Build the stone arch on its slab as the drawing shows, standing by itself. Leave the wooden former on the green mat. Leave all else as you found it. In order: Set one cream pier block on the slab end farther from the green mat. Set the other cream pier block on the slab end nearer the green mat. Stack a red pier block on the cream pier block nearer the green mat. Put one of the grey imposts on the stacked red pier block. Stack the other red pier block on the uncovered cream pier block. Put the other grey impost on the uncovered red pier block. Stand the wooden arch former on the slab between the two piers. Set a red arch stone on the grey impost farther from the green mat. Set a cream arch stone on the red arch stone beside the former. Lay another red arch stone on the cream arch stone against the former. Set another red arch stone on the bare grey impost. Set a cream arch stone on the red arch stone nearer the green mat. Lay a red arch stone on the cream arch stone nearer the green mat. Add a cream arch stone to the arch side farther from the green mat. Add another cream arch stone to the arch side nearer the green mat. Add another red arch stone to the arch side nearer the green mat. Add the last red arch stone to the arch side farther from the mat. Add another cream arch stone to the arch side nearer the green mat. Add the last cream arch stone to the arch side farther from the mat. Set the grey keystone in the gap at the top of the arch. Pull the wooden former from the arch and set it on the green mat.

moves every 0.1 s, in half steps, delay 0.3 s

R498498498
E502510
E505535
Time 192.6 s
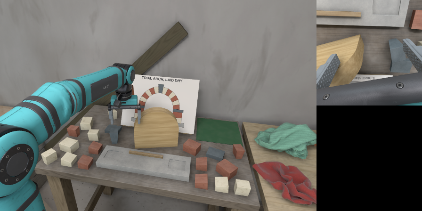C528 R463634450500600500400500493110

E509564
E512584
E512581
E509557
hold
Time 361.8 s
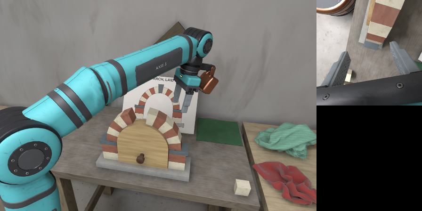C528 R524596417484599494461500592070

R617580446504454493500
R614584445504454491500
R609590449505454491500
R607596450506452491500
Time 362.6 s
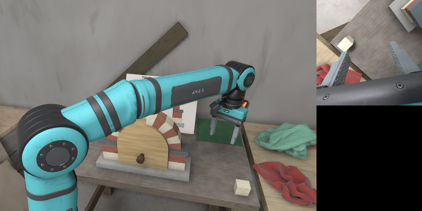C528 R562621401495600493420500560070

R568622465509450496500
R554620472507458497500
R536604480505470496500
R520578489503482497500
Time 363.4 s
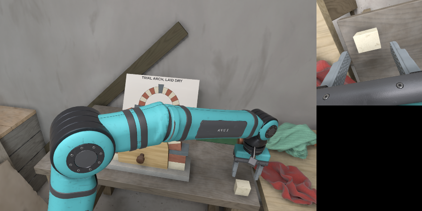C528 R582656392500600500401500517070

hold
hold
R500514498
R499530496
R499544496
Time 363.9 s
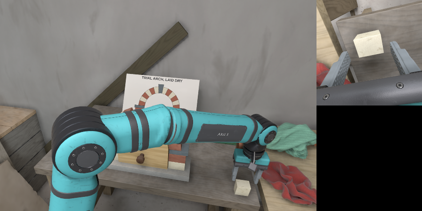C528 R582658392500600500401500516070

R498548498
R498542498
R498534498
R498522498
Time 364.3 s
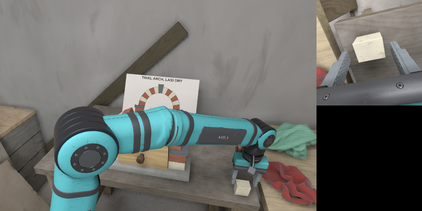C528 R583664391500600500401500516070

R498512498500500500471
hold
hold
hold
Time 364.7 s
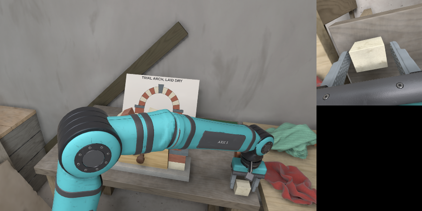C528 R582669391500600500401500516061

R500496498
R498482498
R496460499500498500500
R482422503500492500500
R465390510500484500500
R444370519500474500500
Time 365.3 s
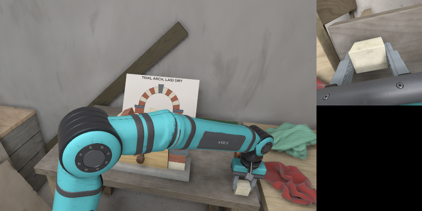C528 R582668391500600500401500516050

R429366525498466500500
R414370530498460500500
R407376532498458500500
R400380535498456500500
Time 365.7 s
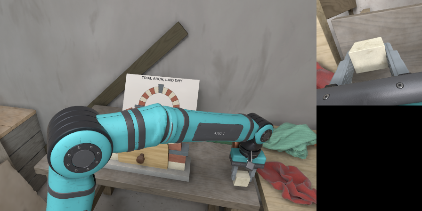C528 R577652393500600500400500507050

R397384535498454500500
R392388536498454500500
R391392537498454502500
R386394538498456501500
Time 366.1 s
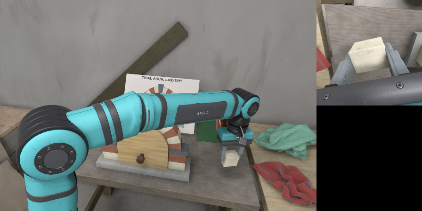C528 R562633399501600498401501484050

R385396540497458501500
R381400538500460500500
R379404540498462499500
R376410539498460499500
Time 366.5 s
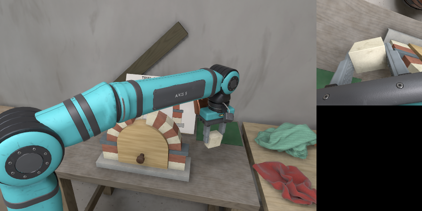C528 R545616405502600497409500460050

R372416541497460498500
R368428543495456497500
R363438545494454495500
R360456547491446492500
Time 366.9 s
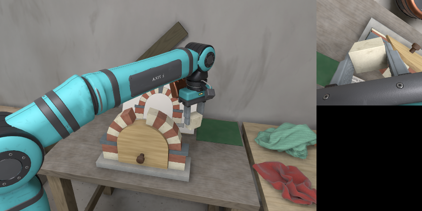C528 R526601412503600496420501441050

R358476551492440489500
R359500551490434485500
R365526548490432483500
R384554543493440483500
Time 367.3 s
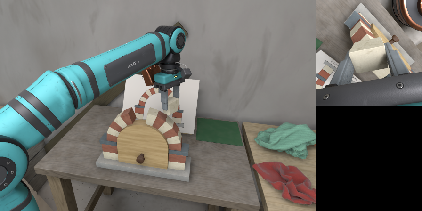C528 R505592419508599494438500422050

R406574535496452486500
R438574523497470492500
R462560511499482496500
R483538504
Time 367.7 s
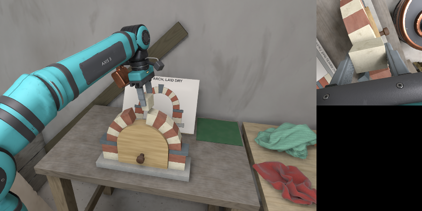C528 R485596427520598493469500405050

hold
hold
hold
hold
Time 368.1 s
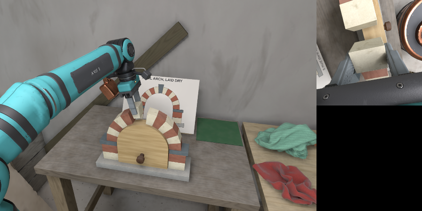C528 R478606429524597495479500402050

R500506498
R500516498498500500500
R498522498
R498520498
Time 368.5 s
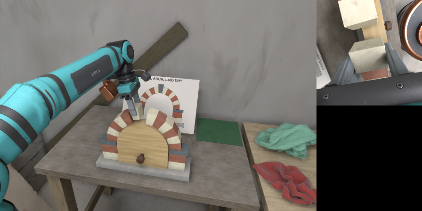C528 R478606429523597495479500402050

R496514499
hold
R496502499
hold
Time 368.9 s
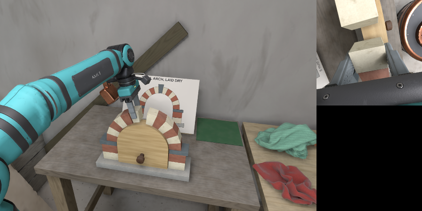C528 R478610430523597494479499402050

hold
hold
R498498498500500500516
hold
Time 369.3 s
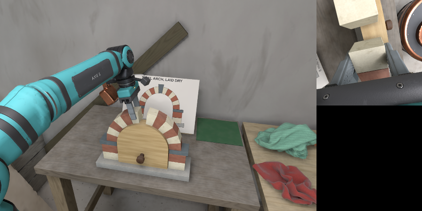C528 R478611430523597494479499402050

hold
hold
R499496496
R498484498
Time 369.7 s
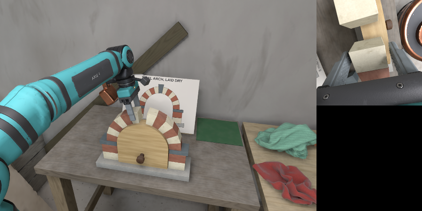C528 R477611430523597494479499402066

R492464500
R480436510503494503500
R464416524504488507500
R441420551503476516500
R421440578502466524504
R410480597502462526500
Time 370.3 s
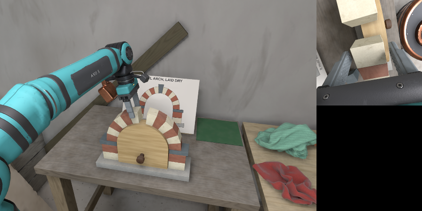C528 R476605431522597495481499402066

R408518602501466526500
R415556598501474520500
R424584590500482516500
R433604580502490512500
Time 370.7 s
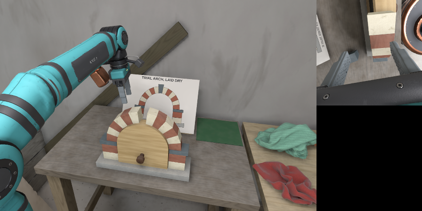C528 R464596443512599499498499400070

R442616573501496510500
R451624563
R460632553
R469638544502500504500
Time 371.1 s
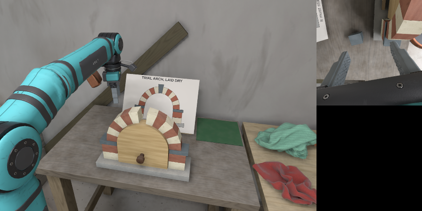C528 R452609457504600499508499400070

R475640536
R484634527
R488624519
R493596510
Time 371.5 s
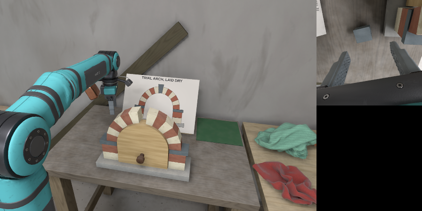C528 R446631466501600499508499400070

R496566504
R498534500
hold
R500504500
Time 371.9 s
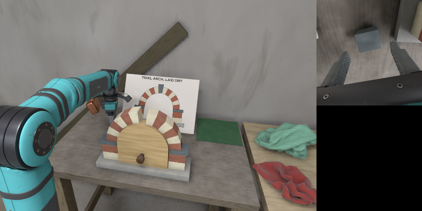C528 R444650470500600500508500400070

hold
hold
hold
R500514498
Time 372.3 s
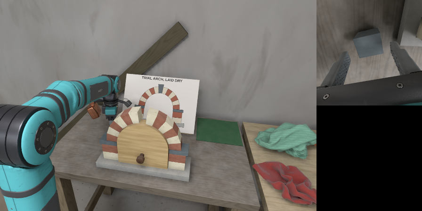C528 R444653470500600500508500400070

R500532498
R500548498500498500500
R498552498
R498546498
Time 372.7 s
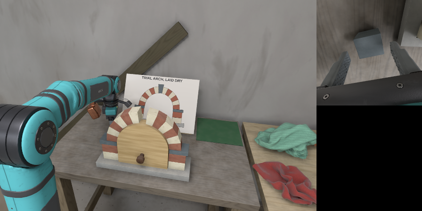C528 R444655470500600500508500400070

R498536498
R500524498
R500516498500500500471
hold
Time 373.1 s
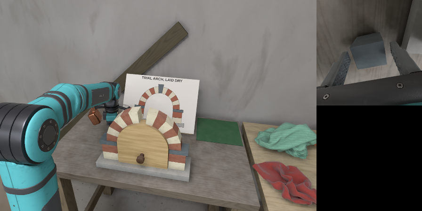C528 R444663470500600500509500400070

hold
hold
R498496498
R500480498
